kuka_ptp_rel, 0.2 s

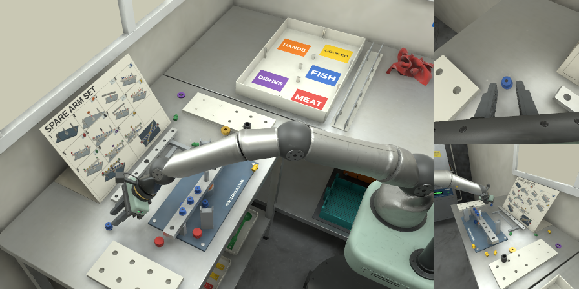R joints -29 64 -4 55 40 23 -48, 765 432 47, 50 50 -71, 71 -71 0, 28. Torso joints 482. Camera 181 891 1089, 32 -60 -73, -88 -48 0

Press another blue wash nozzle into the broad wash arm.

PTP_REL {A1 -0.03, A2 0.29, A3 -0.09, A4 -0.42, A5 -0.06, A6 0.13, A7 0.15}
